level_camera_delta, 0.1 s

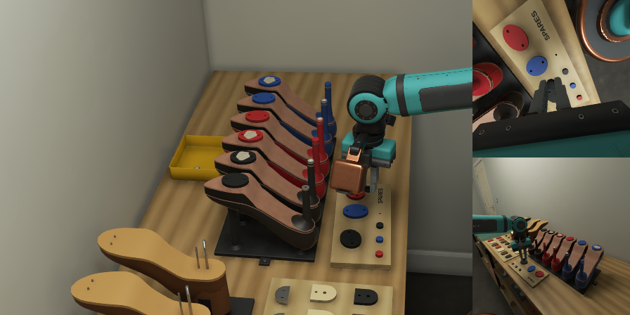R 211 1060 1455, 0 100 0, 90 0 -44, 14. Base. Camera 1174, -5 55 83, 100 8 0

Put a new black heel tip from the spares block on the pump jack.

R459424474500500500486 B500500500
